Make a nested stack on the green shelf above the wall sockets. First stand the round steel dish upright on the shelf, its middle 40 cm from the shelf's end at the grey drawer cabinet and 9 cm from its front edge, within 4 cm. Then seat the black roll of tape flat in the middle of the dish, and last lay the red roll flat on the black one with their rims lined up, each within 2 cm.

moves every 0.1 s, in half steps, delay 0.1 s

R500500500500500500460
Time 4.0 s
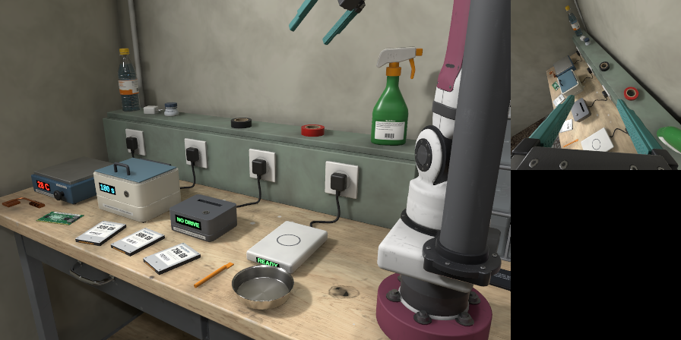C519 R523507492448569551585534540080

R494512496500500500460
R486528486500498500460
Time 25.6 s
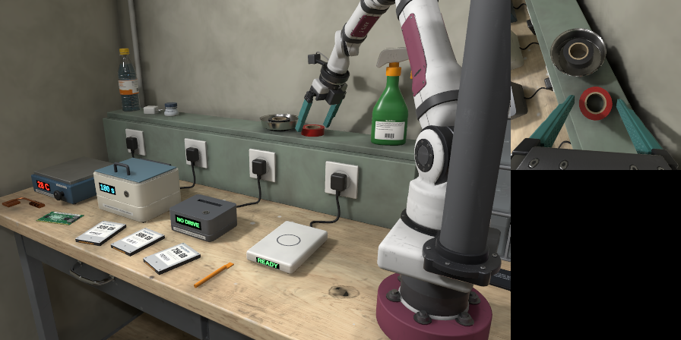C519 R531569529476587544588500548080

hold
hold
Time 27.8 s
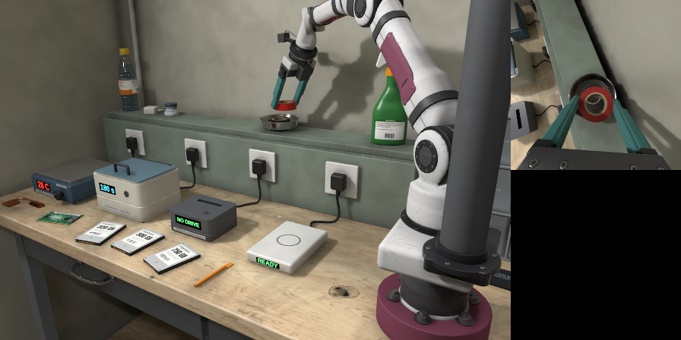C519 R511555544475587542585500553061

R490514508
R497504503
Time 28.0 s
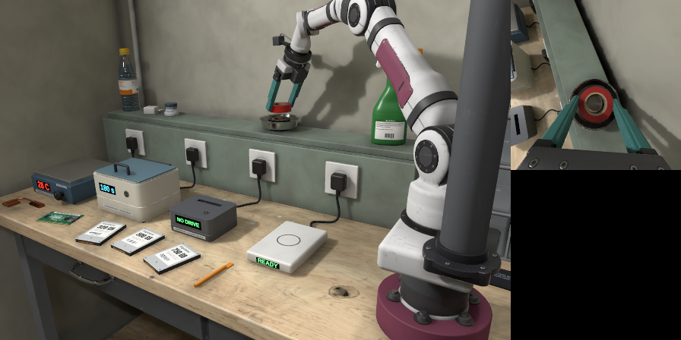C519 R509557546474587542585500553061

hold
hold
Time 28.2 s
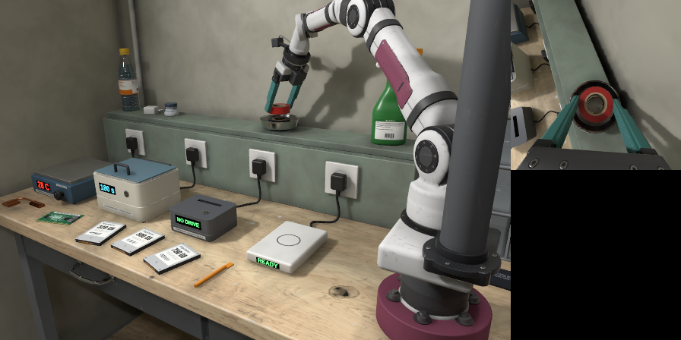C519 R509557546474587543585500553061

R500512500
R500522500
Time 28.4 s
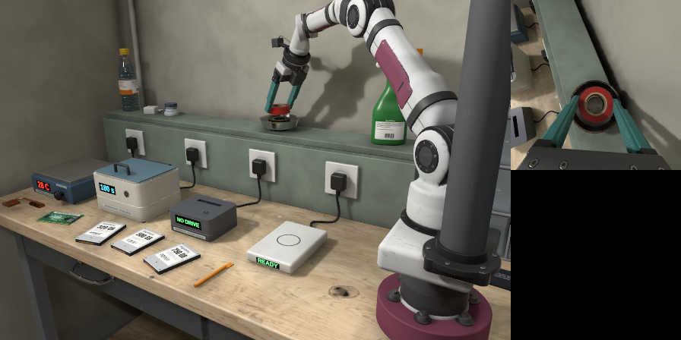C519 R509558546474587543585500553061

R500522500
R500516500
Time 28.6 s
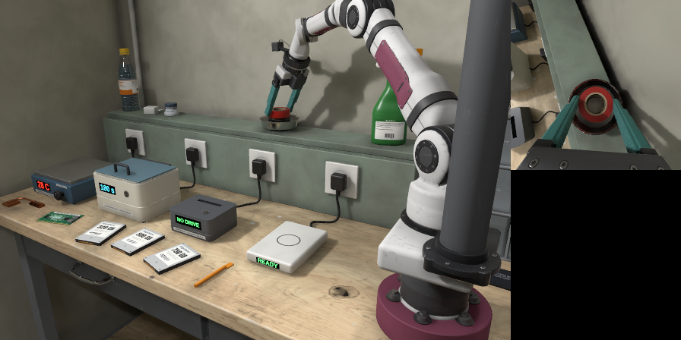C519 R509561546474587543585500553061

hold
hold
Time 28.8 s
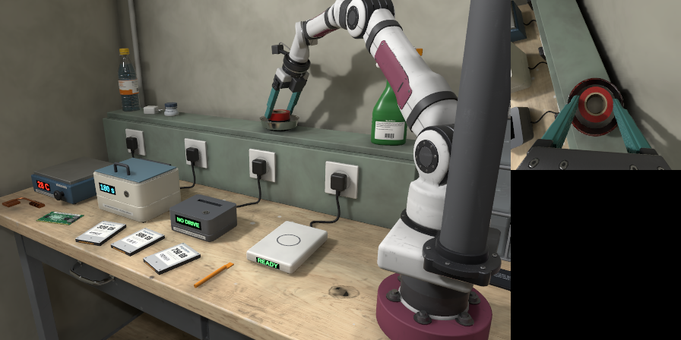C519 R509562546474587543585500553061

hold
R500502500500498500511
hold
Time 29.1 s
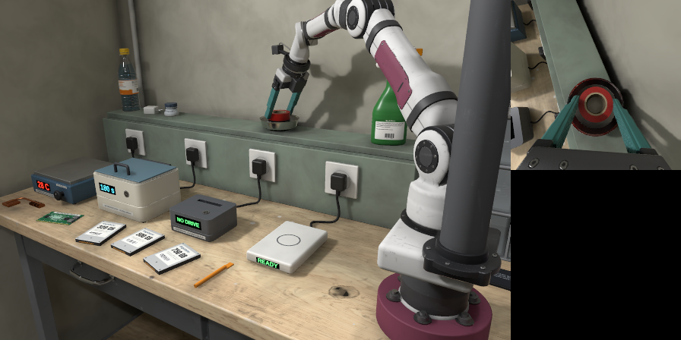C519 R509562546474587543585500553061

hold
hold
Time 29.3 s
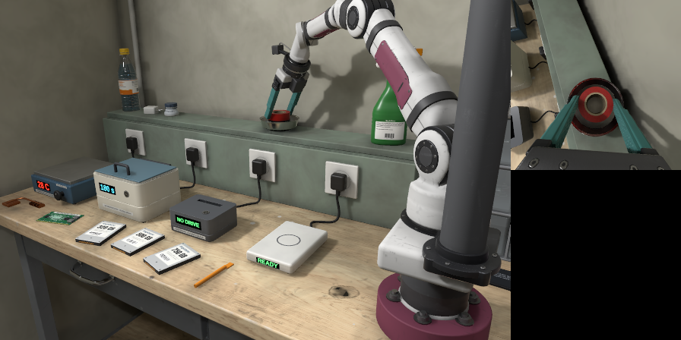C519 R509562546474587542585500553072

R501488497
R505470492
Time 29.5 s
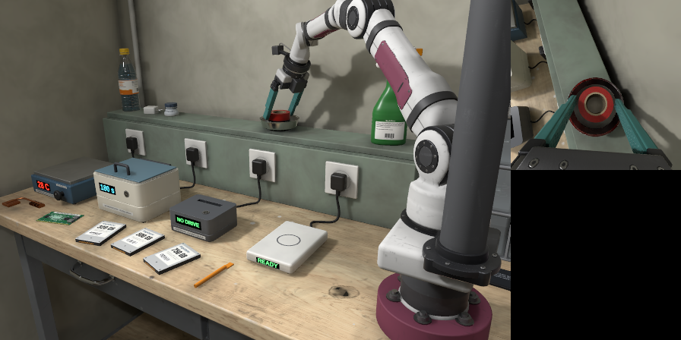C519 R509562546474587542585500553072

R510450481500500500508
R514432469
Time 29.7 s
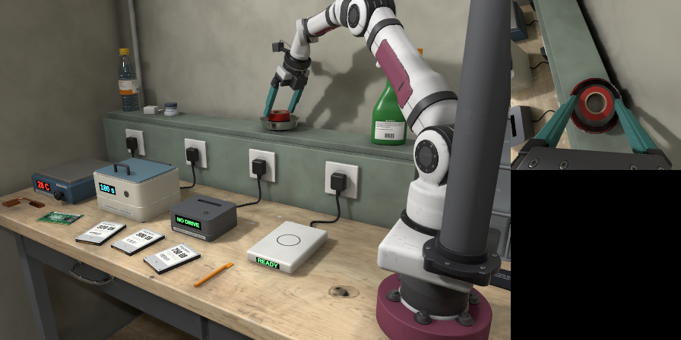C519 R510558544473587542585500553079

R520428456
R522434446
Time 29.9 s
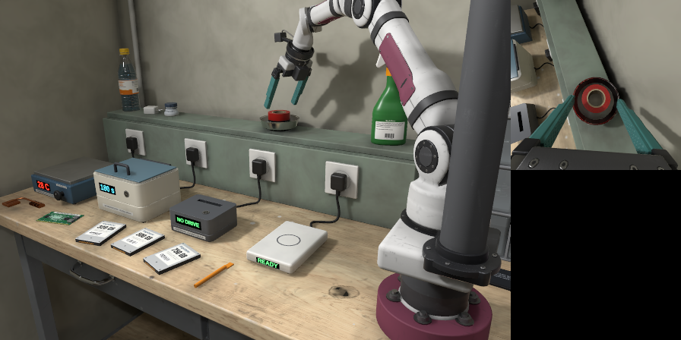C519 R511550541473586543585500553080

R520448447
R517464455
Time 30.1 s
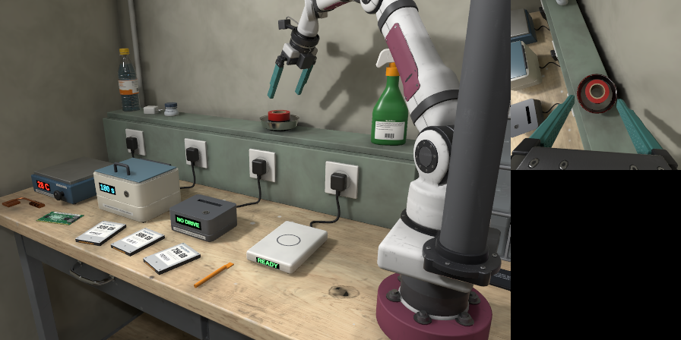C519 R514543535473586543585499553080

R512478470
R505492485
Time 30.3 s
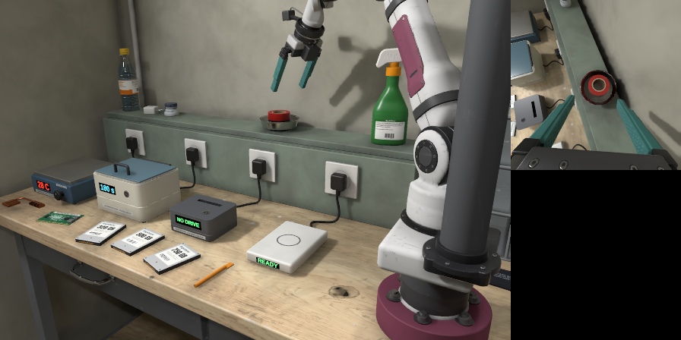C519 R516539530473586543585499553080

hold
hold
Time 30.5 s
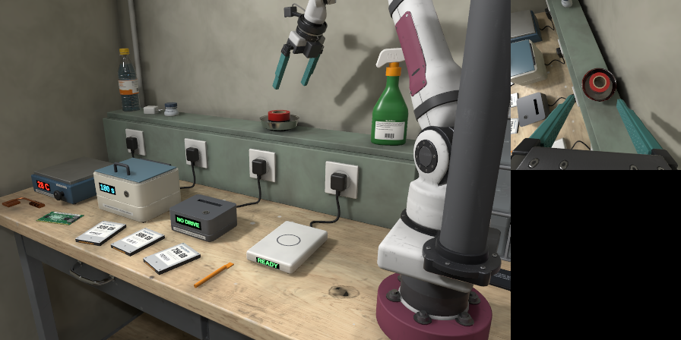C519 R516539529473586543585500553080

hold
hold
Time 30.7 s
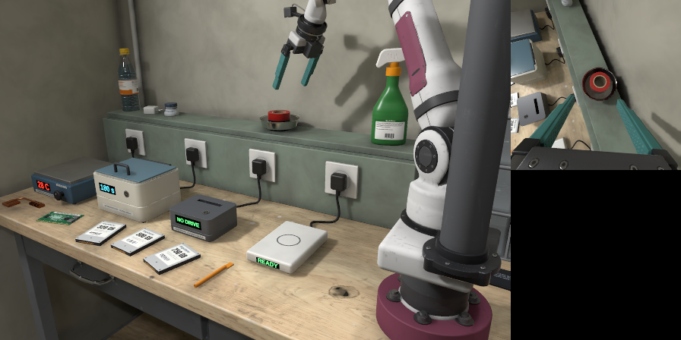C519 R516539529474587543585500553080

hold
hold
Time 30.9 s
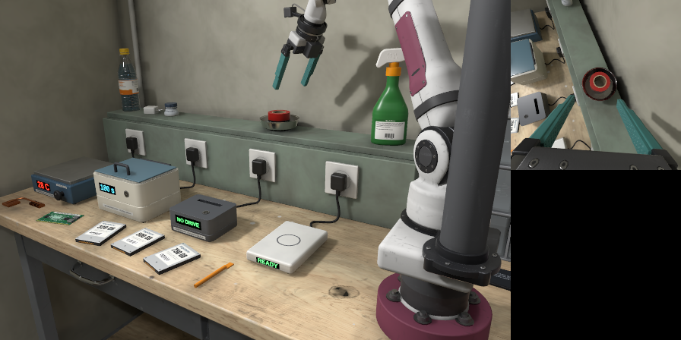C519 R516539529474587542585500553080

hold
hold
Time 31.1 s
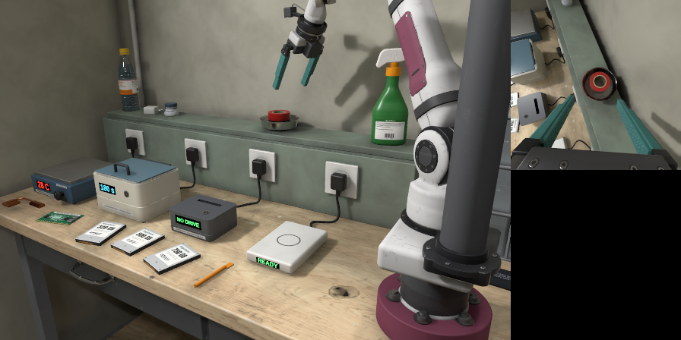C519 R516539529474587542585500553080

hold
hold
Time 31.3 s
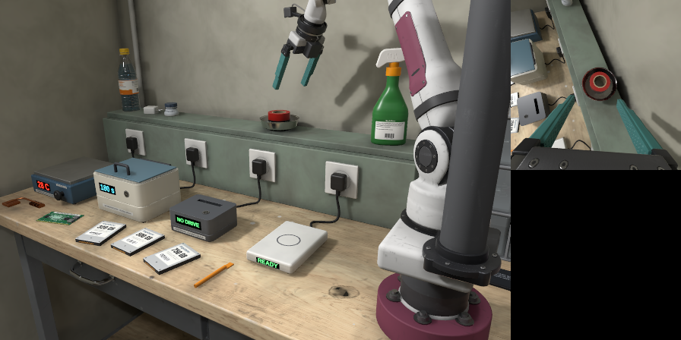C519 R516539529474587542585500553080

done
